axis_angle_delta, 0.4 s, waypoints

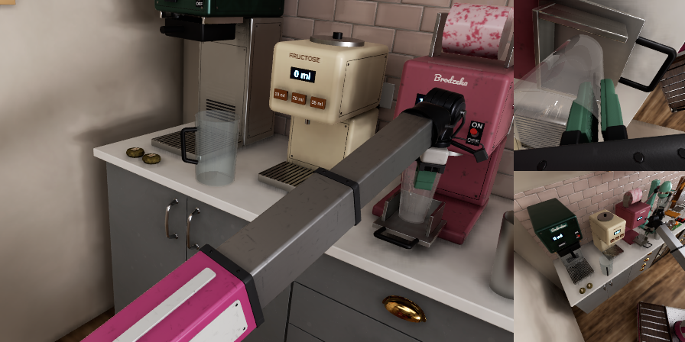R 481 -786 168, 9 -3 -100, -93 34 -10, 8. Camera -403 -229 561, 91 -17 -38, -15 -99 7

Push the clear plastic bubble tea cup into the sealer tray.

position: -0.1 0.1 -1.7; rotation: -0.19 0.98 0.02 0.2; gripper: 0.0
